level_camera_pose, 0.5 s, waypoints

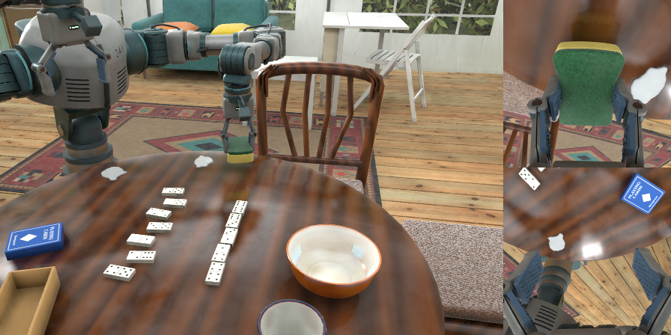R -316 220 735, 0 100 1, -66 0 -75, 96. L -33 438 956, 0 100 1, -99 0 -14, 52. Base. Camera 487, 0 46 89, 100 0 0
R421555434500600501434500425096 L492609489500600501401500486052 B500500500

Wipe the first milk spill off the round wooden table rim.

L477616490500600501402500482050
